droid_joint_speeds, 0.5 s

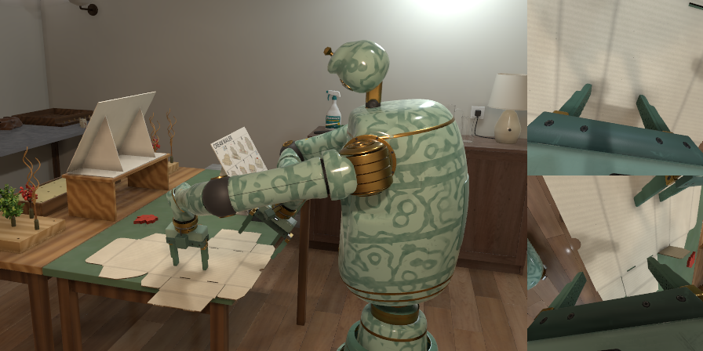R joints 80 22 -104 128 73 -122 63, 402 -57 65, 55 -2 -84, 84 -2 55, 110. L joints 87 13 -99 63 112 -76 -20, 575 43 16, 0 -20 -98, -100 2 0, 80. Torso joints 267. Base. Camera 1 1325 646, 26 -93 -25, -96 -27 2

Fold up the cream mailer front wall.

[-0.08, 0.00, -0.11, 0.00, -0.26, 0.00, 0.00, 0.00, 0.00, 0.00, 0.00, 0.00, 0.00, 0.00, 0.00, 0.27, 0.000, 0.000, 0.000, 0.000]
